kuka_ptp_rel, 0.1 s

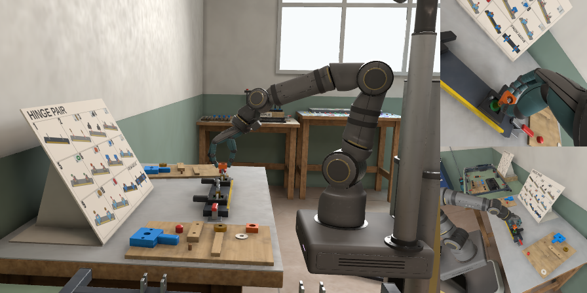R joints 31 -22 18 130 23 35 -26, 408 -27 78, 0 0 -100, 100 -1 0, 21, tips 13 21 104, 20 55 105, 6 55 105. Torso joints 402. Base. Camera 336 1143 327, 7 -98 -17, -100 -7 2

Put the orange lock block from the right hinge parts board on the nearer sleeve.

PTP_REL {A1 -0.11, A2 0.18, A3 -0.10, A4 0.31, A5 0.12, A6 -0.46, A7 -0.22}
GRIP(5.7)
